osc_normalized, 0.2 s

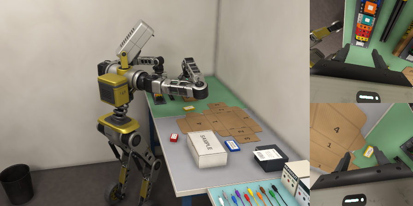R 307 -304 174, 0 0 -100, -21 98 0, 69. L 358 -12 120, 1 1 -100, 77 -64 0, 67. Base. Camera -1045 -1226 896, 67 60 -44, 66 -75 -4

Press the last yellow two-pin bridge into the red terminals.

[0.000, 0.000, 0.000, 0.000, 0.000, 0.000, -0.25, 0.089, 0.035, 0.314, -0.010, 0.007, -0.001, 0.48, 0.000, 0.000, 0.000]
